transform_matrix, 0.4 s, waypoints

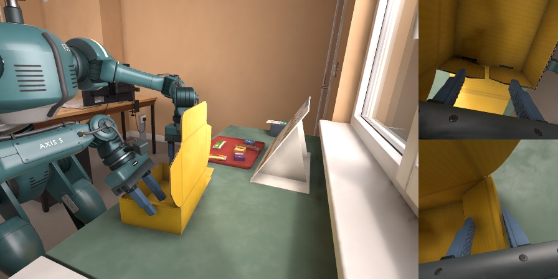R 473 -82 65, 57 12 -81, 5 -99 -10, 44. L 454 138 79, 0 -2 -100, -100 -4 0, 69. Base. Camera 722 -515 380, -26 92 -30, 96 28 3
right matrix: 0.820 0.055 0.569 0.473 -0.015 -0.993 0.117 -0.082 0.572 -0.105 -0.814 0.065; gripper: 0.044
left matrix: 0.044 -0.999 0.000 0.454 -0.999 -0.044 -0.016 0.138 0.016 0.001 -1.000 0.079; gripper: 0.069
base: 0.000 0.000 0.000

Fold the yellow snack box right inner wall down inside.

right matrix: 0.820 0.057 0.570 0.474 0.040 -0.998 0.042 -0.089 0.572 -0.012 -0.821 0.044; gripper: 0.039
left matrix: 0.045 -0.999 -0.003 0.455 -0.999 -0.045 -0.007 0.141 0.007 0.004 -1.000 0.065
base: 0.000 0.000 -0.001
